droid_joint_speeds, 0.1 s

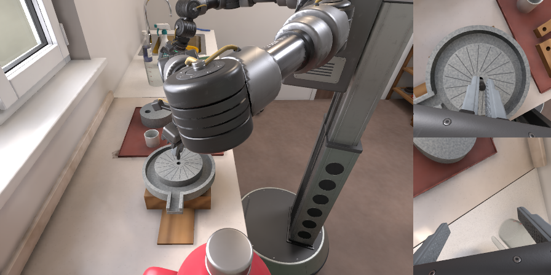R joints 83 23 -93 82 -67 -24 -131, 659 -157 174, 40 7 -91, 91 10 41, 110. L joints 84 72 -101 136 -65 -25 -52, 387 374 171, 28 -10 -96, -34 -94 0, 11. Torso joints 829. Base. Camera 128 878 659, 25 -75 -62, -95 -32 0

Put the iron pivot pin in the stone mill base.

[0.00, 0.00, 0.00, -0.01, 0.00, 0.00, -0.01, 0.00, -0.08, -0.03, -0.02, -0.05, 0.07, -0.06, -0.05, 1.00, -0.001, 0.000, 0.000, 0.00]
